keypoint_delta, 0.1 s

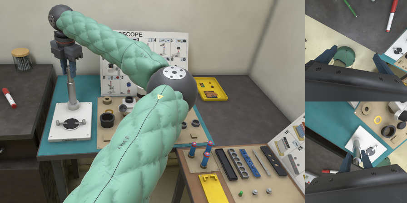R -273 499 827, 0 100 0, 86 0 -50, 30. L -581 425 594, 0 100 0, 90 0 44, 110. Camera 680, 6 59 81, 100 -10 0

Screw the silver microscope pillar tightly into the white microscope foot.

R500500500493500478507500522 L500500500
